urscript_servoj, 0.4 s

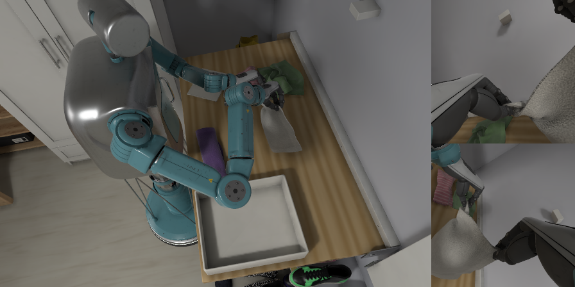R joints 63 34 -60 121 31 -77 20, 510 -86 1106, 44 -14 -89, 66 72 21, 0, tips 16 35 126, 21 50 125, 5 47 125. L joints 25 20 -52 116 -32 -76 85, 509 88 1002, 60 -18 -78, -77 -39 -50, 0, tips 16 -37 125, 23 -51 126, 5 -48 125. Torso joints 389. Base. Camera 252 -715 1915, 2 55 -84, 98 -19 -11
servoj([1.1011, 0.6019, -1.0399, 2.1160, 0.5409, -1.3408, 0.3481]) # right
rq_move(255) # right
set_thumb([0.016, 0.035, 0.126]) # right
set_index([0.021, 0.050, 0.125]) # right
set_middle([0.005, 0.047, 0.125]) # right
servoj([0.4283, 0.3534, -0.9039, 2.0275, -0.5647, -1.3227, 1.4882]) # left
rq_move(255) # left
set_thumb([0.016, -0.037, 0.125]) # left
set_index([0.023, -0.051, 0.126]) # left
set_middle([0.005, -0.048, 0.125]) # left
set_torso([0.389])
set_base([0.000, 0.000, 0.0000])

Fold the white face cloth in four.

servoj([1.2373, 0.4927, -1.1350, 2.0049, 0.5858, -1.4233, 0.1569]) # right
set_thumb([0.018, 0.064, 0.114]) # right
set_index([0.019, 0.034, 0.119]) # right
set_middle([0.005, 0.041, 0.121]) # right
servoj([0.3695, 0.4217, -0.8752, 2.0383, -0.4525, -1.1676, 1.6193]) # left
set_thumb([0.018, -0.065, 0.113]) # left
set_index([0.019, -0.033, 0.117]) # left
set_middle([0.005, -0.042, 0.121]) # left
